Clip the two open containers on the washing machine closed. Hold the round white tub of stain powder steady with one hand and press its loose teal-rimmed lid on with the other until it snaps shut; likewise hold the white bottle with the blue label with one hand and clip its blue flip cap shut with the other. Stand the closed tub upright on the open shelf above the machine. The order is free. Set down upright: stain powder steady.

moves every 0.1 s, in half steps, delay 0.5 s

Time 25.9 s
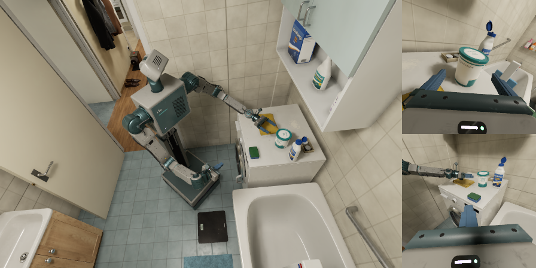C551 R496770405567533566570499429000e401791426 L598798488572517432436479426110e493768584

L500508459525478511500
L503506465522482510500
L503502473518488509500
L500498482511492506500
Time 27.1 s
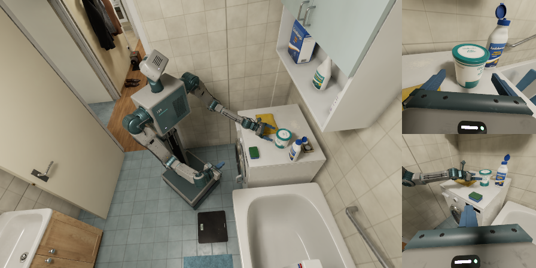C551 R498770406566535567571500430000e404790427 L598801476588531464463500407110e485785560

hold
R498498498
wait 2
L514508491
L535518483
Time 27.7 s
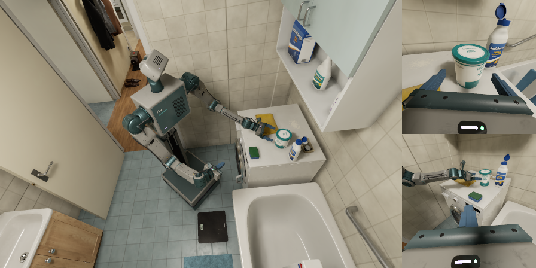C551 R498771406566535567571500430000e403790427 L598800476588531464463500407110e485785560

L556528474500502500500
L567532470
L567528470
L562520471
L550514476
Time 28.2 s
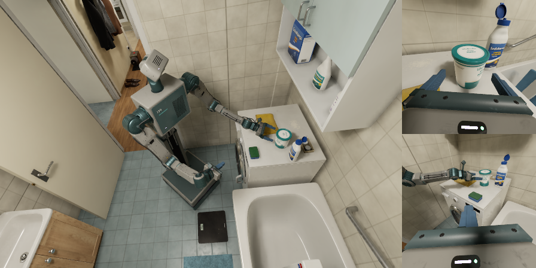C551 R498771406566535567571500430000e403790426 L599801476588531464463500407110e486785560

L539508482
L524502489
hold
hold
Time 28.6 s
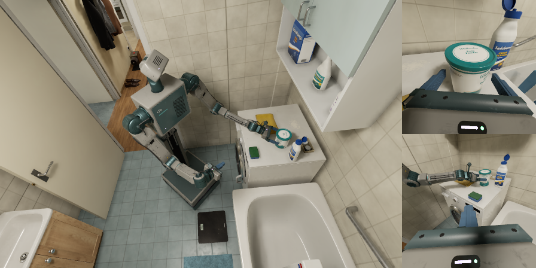C551 R498771406566535567571500430000e403790426 L610806471588531464462500408110e491786550

L498498500500500500460
L498496500500500500460
L498496500500500500460
hold
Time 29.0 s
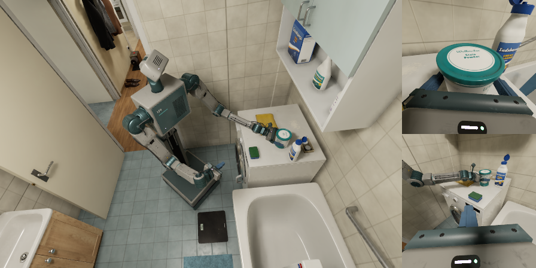C551 R498771406566535567571500430000e403790427 L617808468588531464462500408110e496785543

L498496498500500500490
L498496498500500500490
L498496498500500500490
hold
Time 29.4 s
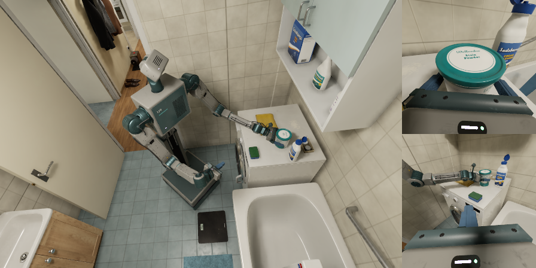C551 R498771406566535567571500430000e403790426 L617808468588531464462500408100e497785543

hold
hold
L498496500
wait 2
L498486500
L496476501
L496462501
L496456501500500498500
L496462499
hold
L496486499
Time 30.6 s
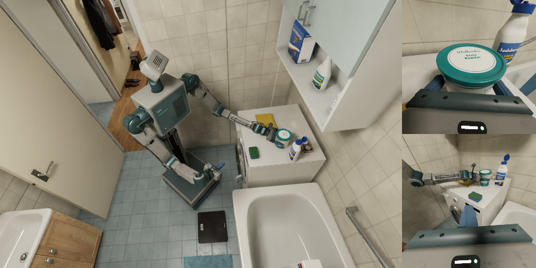C551 R498771406566535567571500430000e403790426 L617808468588531464462500408098e497785543

hold
L496492501
hold
L489480506500502498500
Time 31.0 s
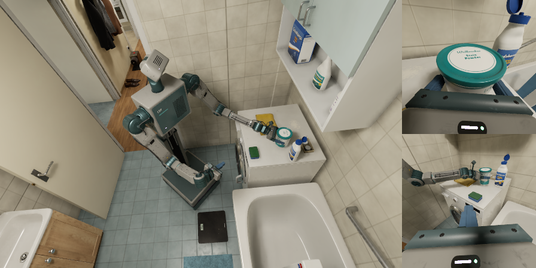C551 R498771406566535567571500430000e403790426 L617804468588531464462500408098e498784544

L475458515500506498500
L458442535500512498500
L439438559500520498500
L424444581500526498500
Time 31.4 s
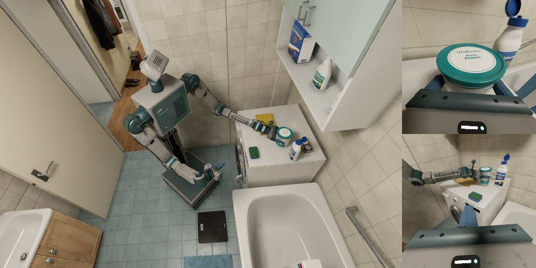C551 R498771406566535567571500430000e403790426 L617803468588531464462500408098e498784544

L415452593499532496500
L411462594499536496500
L412470587499542496500
L416478568500546498500
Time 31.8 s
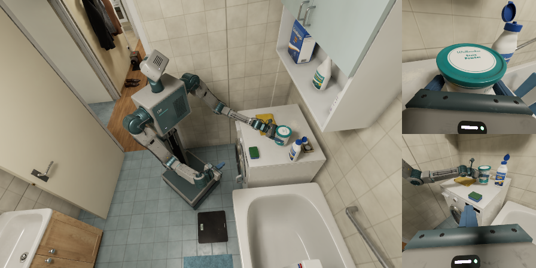C551 R498771406566535567571500430000e403790426 L615799470587531461459500409098e497783550

L423484544500546498500
L426492517500548500500
L428496496500548500500
Re502498502 L428498476500550500500
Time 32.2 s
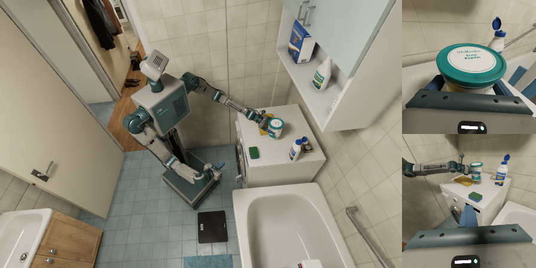C551 R498771406566535567571500430000e403790426 L603791484580529448445500416098e496771579

L425496462500548500500
L421500451502546502500
L409498433502544502500
L397500417504546501500
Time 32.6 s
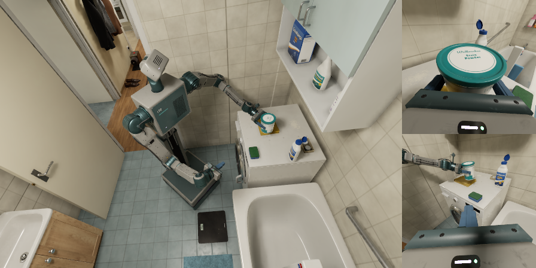C551 R498771406566535567571500430000e403790426 L590789493565528429426501432098e500749599

L387498405504544499500
L383498397502542500500
L385498395502540500500
L385498395502538500500
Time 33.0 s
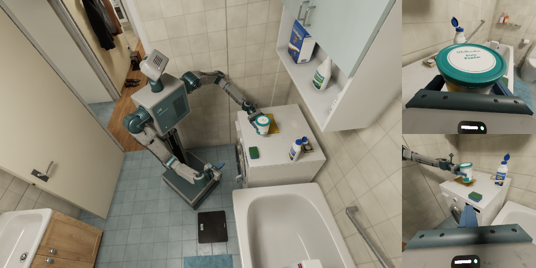C551 R498771406566535567571500430000e403790426 L579789487544528414411501455098e501745601

L387498394502534500500
L387500394500532500500
L387504394500532500500
L386506392500532500500
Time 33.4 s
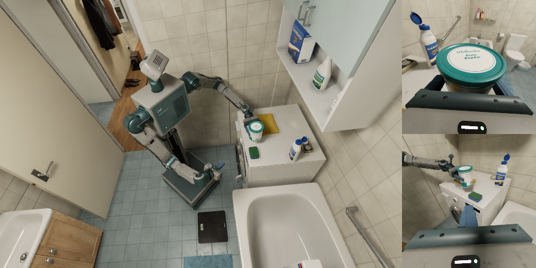C551 R498771406566535567571500430000e403790426 L564790475524530407403501475098e496757595

L386508392500530500500
L388510392500530500500
L390510392500528500500
L392512391500528502500
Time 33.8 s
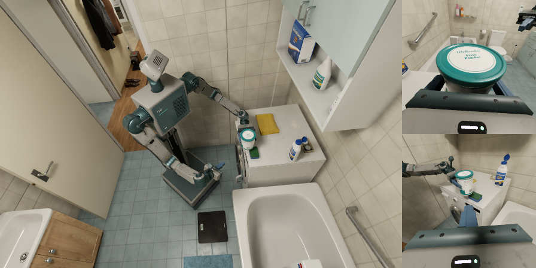C551 R498771406566535567571500430000e403790426 L544791456502531405400501498098e487774580

L394510389498528502500
L396508388498528500500
L403506393498528500500
L414502399500526500500
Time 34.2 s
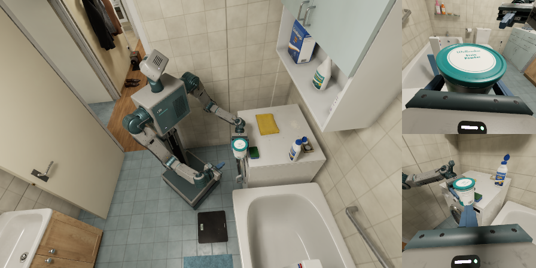C551 R498771406566535567571500430000e403790426 L528793441488531406401501513098e475789558

L427500413500522500500
L443498428500518500500
L464496454
L481494477
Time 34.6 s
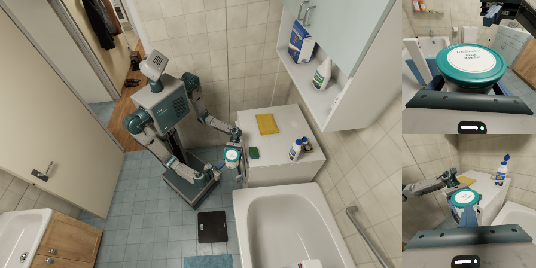C551 R498771406566535567571500430000e403790427 L510796421471531409405501530098e462795533

hold
hold
L498494502498500500500
hold
